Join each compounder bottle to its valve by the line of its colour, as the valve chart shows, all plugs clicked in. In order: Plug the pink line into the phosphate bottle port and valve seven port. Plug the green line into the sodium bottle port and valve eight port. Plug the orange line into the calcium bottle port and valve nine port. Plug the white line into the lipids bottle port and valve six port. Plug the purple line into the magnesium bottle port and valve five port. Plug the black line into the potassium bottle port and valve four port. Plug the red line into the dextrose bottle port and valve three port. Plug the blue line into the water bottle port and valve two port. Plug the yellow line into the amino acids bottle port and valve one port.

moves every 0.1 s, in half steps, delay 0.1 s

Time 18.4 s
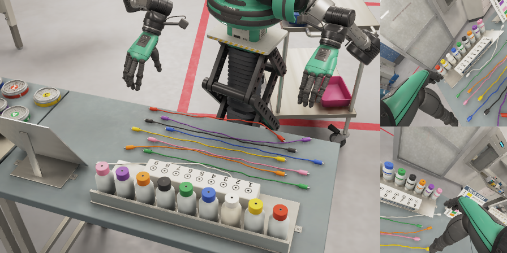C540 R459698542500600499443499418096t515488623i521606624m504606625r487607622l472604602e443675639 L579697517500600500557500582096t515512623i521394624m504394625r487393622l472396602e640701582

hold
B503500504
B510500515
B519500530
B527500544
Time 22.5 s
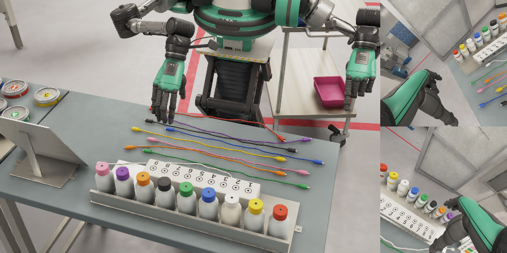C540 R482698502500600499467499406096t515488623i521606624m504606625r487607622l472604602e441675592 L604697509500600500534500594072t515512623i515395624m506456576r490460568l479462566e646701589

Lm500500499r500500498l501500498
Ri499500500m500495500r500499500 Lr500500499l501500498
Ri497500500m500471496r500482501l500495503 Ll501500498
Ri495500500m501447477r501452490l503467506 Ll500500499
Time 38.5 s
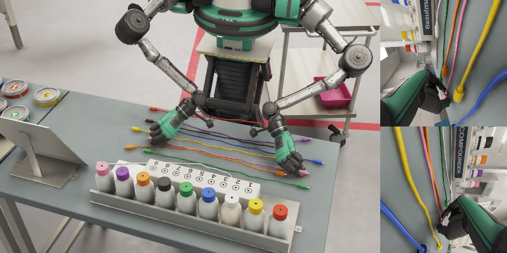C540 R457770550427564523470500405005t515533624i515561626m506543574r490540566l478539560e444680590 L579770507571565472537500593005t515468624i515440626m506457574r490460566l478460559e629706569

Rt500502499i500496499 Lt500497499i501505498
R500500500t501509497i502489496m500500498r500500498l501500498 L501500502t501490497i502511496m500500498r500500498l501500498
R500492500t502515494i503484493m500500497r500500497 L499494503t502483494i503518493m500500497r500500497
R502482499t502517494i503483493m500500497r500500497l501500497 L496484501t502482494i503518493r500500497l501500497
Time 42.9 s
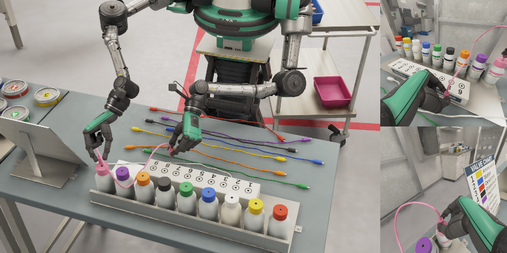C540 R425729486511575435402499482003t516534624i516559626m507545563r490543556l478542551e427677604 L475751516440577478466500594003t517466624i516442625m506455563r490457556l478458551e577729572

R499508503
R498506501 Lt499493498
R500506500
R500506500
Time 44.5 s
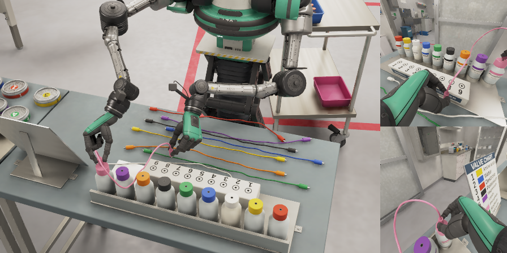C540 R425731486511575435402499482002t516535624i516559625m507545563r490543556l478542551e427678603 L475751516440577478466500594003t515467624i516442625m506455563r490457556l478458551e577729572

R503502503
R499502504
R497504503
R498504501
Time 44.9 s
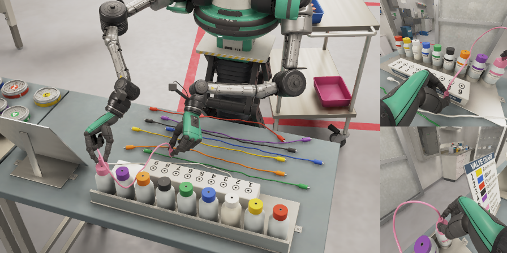C540 R424731487511575435402499482002t516535624i516559625m507545563r490543556l478542551e427678604 L475751516440577478466500594003t515467624i516442625m506455563r490457556l478458551e577729572

R499506498
hold
hold
hold
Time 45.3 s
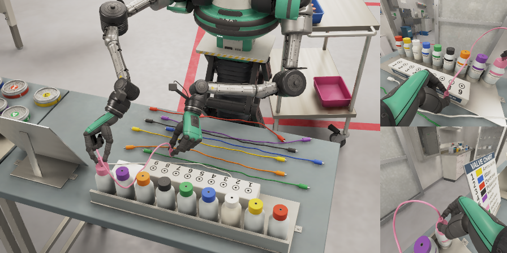C540 R424731486511575435402499482002t516535624i516559625m507545563r490543556l478542551e427678604 L475751516440577478466500594003t515467624i516442625m506455563r490457556l478458551e577729572

R500508500t501520492i504480492
R501510497t502526489i505474488
R501512497t502527488i504473487
R499514498500500500500
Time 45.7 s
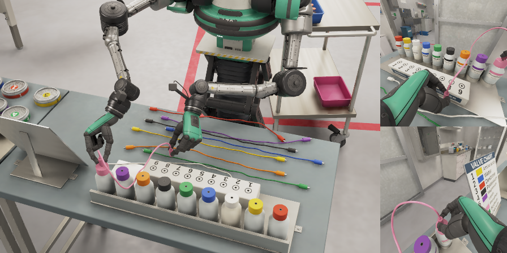C540 R425731486511575435402499482001t516536623i517559625m506545563r490543556l478542551e427679603 L475751516440577478466500594003t515467624i516442625m506455563r490457556l478458551e577729572

hold
hold
hold
R503518501
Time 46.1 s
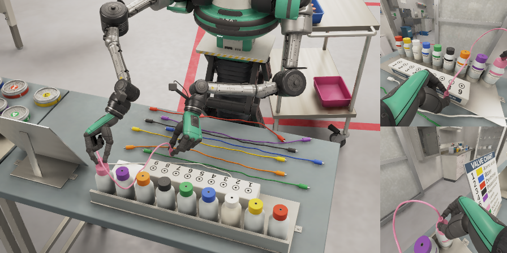C540 R424732486511574434402499482001t516536623i516559625m506545563r490543556l478542551e427679603 L475751516440577478466500594003t515467624i516442625m506455563r490457556l478458551e577729572

R504522501
hold
hold
hold
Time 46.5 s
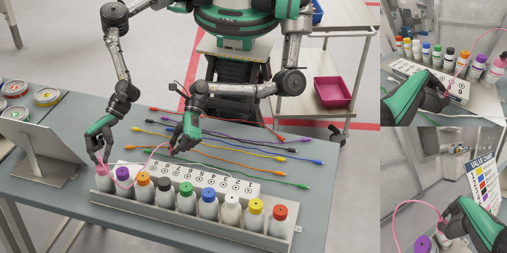C540 R425733486511574434402498482001t516536623i516559625m507545563r490543556l478542551e427679603 L475751516440577478466500594003t515467624i516442625m506455563r490457556l478458551e577729572

hold
R504514499
hold
R502506499
R502498499
R502496499
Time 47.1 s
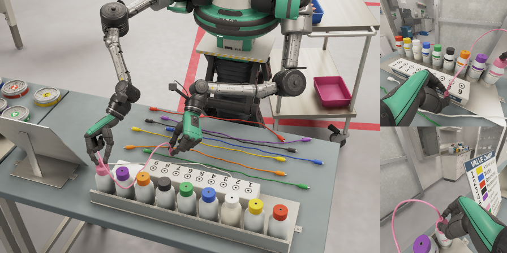C540 R425733486511575434402499482001t516536623i516559625m507545563r490543556l478542551e427679604 L475751516440577478466500594003t515467624i516442625m506455563r490457556l478458551e577729572

hold
hold
Rt501519493i504479492m500501499r500501499l500500499
R502496499t500510497i502487496
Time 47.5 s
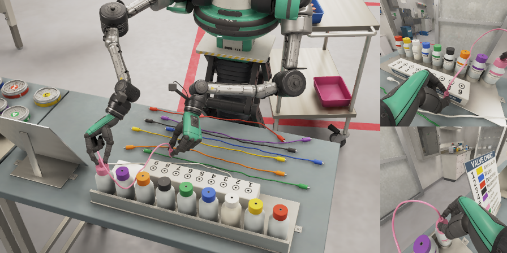C540 R425733486511575435402499482001t515536623i517559625m506545562r490543555l478542551e427679604 L475751516440577478466500594003t515467624i516442625m506455563r490457556l478458551e577729572

hold
Rt501514495i500484494
Rt503513496i502486495
Rt503512496i502487495r500500501
Rm500499501l501500501
hold
Rt501506498i501494498
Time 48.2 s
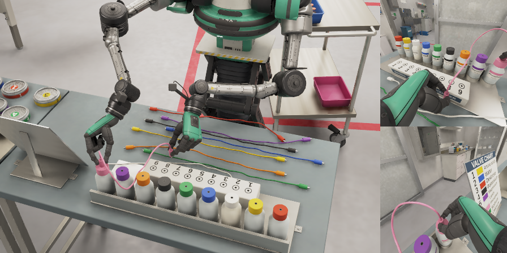C540 R425732486511575435402499482004t513534624i516560626m507545562r490544556l478542551e427679604 L475751516440577478466500594003t515467624i516442625m506455563r490457556l478458551e577729572

Rt500500501i500500501m500501499r500500499l500500499
R501500502t500499500i500501500m500501499
Rt500499500i500501500
Rt501498499i500502499
Rt501497500i500502500m500500501r500500501l500500501
Rt501494500i500506500m500498503r500500503l500499501
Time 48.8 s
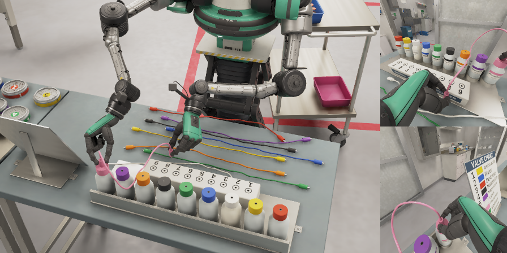C540 R425732486511575435402499482007t514533624i516562625m507546562r490544555l478542550e427679604 L475751516440577478466500594003t515467624i516442625m506455563r490457556l478458551e577729572

Rm500498507r500499503l501498505
Ri499503500m500499508r500498505l501498507
Rm500499507r500497507
Rt501499501m500499504l500500502
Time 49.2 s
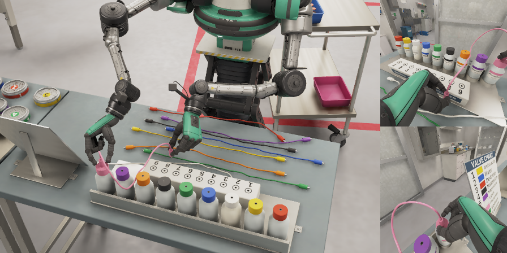C540 R425732486511575435402499482013t514527624i515567626m507544569r490542560l478540556e427679604 L475751516440577478466500594003t515467624i516442625m506455563r490457556l478458551e577729572

R501498502m500500503r500499504l500500502
R500494511
R495488523m499501502r500500502e481486519
R500488532497500499500 L499498498500498500500
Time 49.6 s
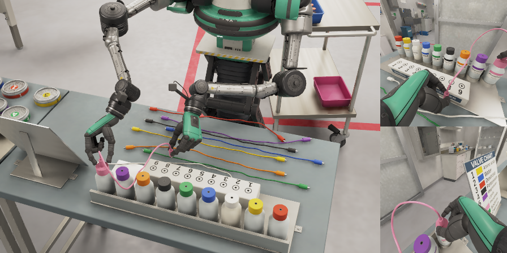C540 R425732487511575435402499482014t515526625i515567626m507543573r490540565l478540558e425678605 L475751516440577478466500594003t515467624i516442625m506455563r490457556l478458551e577729572

R509496533496502499500l501500501 L498496494500496500500
R524510545493504498500 L499492485498492501500
R539524563489506498500l500499501 L504488475499488503500
R551534580487508498500e474518541 L512484473501484502500
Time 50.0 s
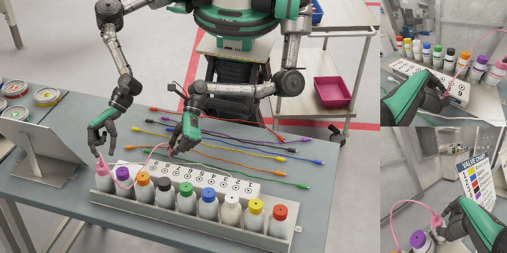C540 R428732496510572431401499484014t515527625i515567626m506544574r490540566l479540559e420679612 L475750513441576475462500592003t515467624i516442625m506455563r490457556l478458551e575728572

R558540586485508499500e478530541 L517480475501484502500
R558544588485508499500e484554546 L521484474500484500500
R558548588484508497500e492574549 L521488469498484501500
R555552585484508497500e500582549 L516494467498482501500
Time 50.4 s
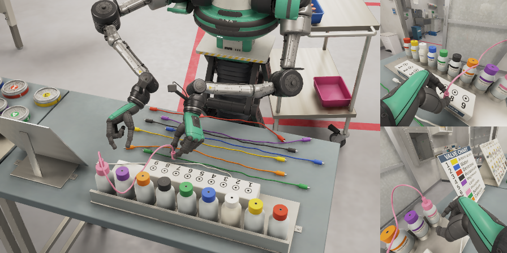C540 R439740513507564424401498490014t515527625i515567626m506544574r490540566l478539560e417689621 L478747507443576469452499588003t515467624i516442625m506455563r490457556l478458551e573727571

R554556583484508497500e508586548 L507502466498484501500
R549556574485508499500e516582545 L500508468500484500500
R540552560485508499500e522572539 L496510472500484500500
R530546544487508498500e523560530 L495508479501486502500
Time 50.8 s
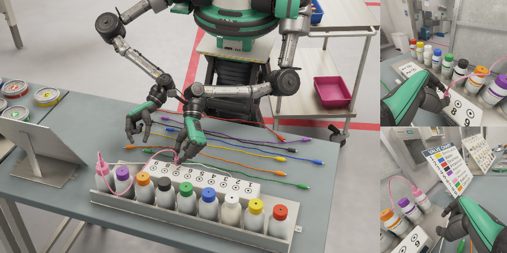C540 R449750529503555417400499496014t515527625i515567626m506544574r490540566l478539560e420705630 L480748500447576462442500581003t515467624i516442625m506455563r490457556l478458551e568725570

R519538529491506499500e523552528 L495508485498490501500
R512528515494502500500e519542523 L497504491498494501500
R505516507496502499500e512526515
R501508504e506512506 L499500498500498500500
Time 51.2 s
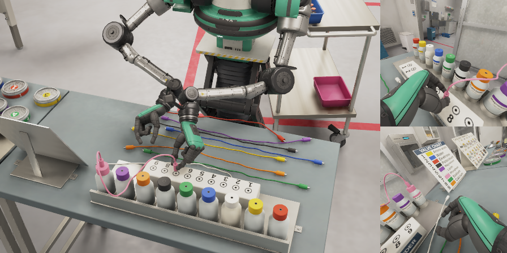C540 R452757534500550413400500499014t515527625i515567626m506544574r490540566l478539560e423713635 L479749497449575458437500577003t515467624i516442625m506455563r490457556l478458551e565724570

hold
hold
hold
hold
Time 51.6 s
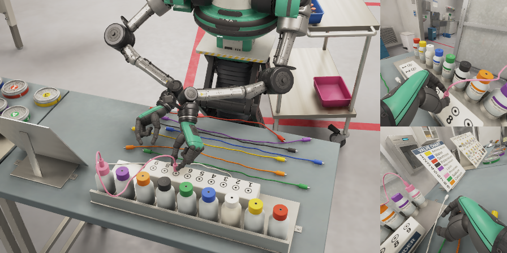C540 R452758534500550413400500500014t515527625i515567626m506544574r490540566l478539560e424714635 L478749497449575458436500577003t515467624i516442625m506455563r490457556l478458551e565724570

L500502500t502493498i501507498
L502506499
R500500500 L501506502
L501506502
L500506500
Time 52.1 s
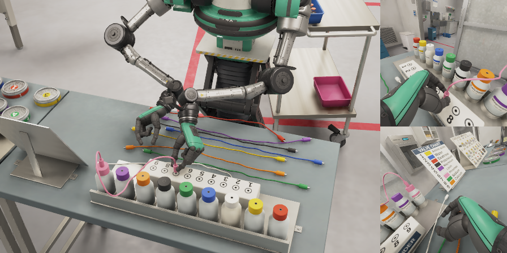C540 R452758534500550413400500500014t515527625i515567626m506544574r490540566l478539560e424714635 L479750497449575458436500577004t516467624i516442626m506455563r490457556l478458551e565724570

L500506500
L500506500
L500506500
Lt500492497i501508497
